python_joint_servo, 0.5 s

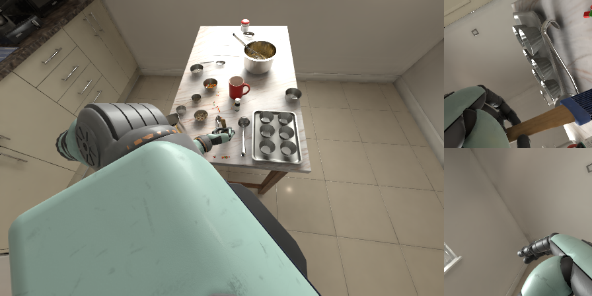R joints 121 51 -76 111 -152 79 -34, 495 54 1396, 50 83 -25, 85 -53 -8, 81, tips 13 -10 103, 18 89 104, 3 90 105. L joints -39 52 -22 136 -62 -46 43, 276 338 917, 73 61 -31, -67 73 -12, 5, tips 14 -26 90, 15 -51 92, 5 -37 54. Torso joints 307. Head 52 60. Camera 64 53 1416, 25 39 -89, 78 -62 -5
right.servo_j([2.117, 0.895, -1.322, 1.940, -2.647, 1.375, -0.600])
right.gripper.move(0.081)
right.move_thumb(0.013, -0.010, 0.103)
right.move_index(0.018, 0.089, 0.104)
right.move_middle(0.003, 0.090, 0.105)
left.servo_j([-0.682, 0.901, -0.392, 2.372, -1.082, -0.807, 0.759])
left.gripper.move(0.005)
left.move_thumb(0.014, -0.026, 0.090)
left.move_index(0.015, -0.051, 0.092)
left.move_middle(0.005, -0.037, 0.054)
torso.move(0.307)
head.move(0.900, 1.052)

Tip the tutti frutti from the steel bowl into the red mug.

right.servo_j([2.119, 0.895, -1.321, 1.939, -2.646, 1.375, -0.602])
left.servo_j([-0.747, 0.852, -0.529, 2.419, -1.242, -0.861, 0.770])
left.gripper.move(0.000)
left.move_thumb(0.016, -0.031, 0.089)
left.move_index(0.016, -0.047, 0.090)
head.move(0.899, 1.050)
